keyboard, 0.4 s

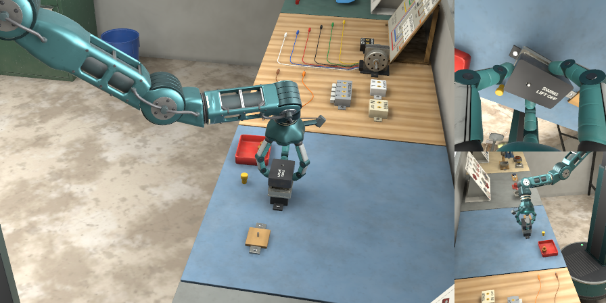R 137 846 1240, -1 100 0, -20 0 -98, 57, tips 0 -35 151, 33 19 152, -33 19 152. Camera 921, 0 54 84, 100 0 0

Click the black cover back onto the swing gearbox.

> f4 x15 middle 0 1 0
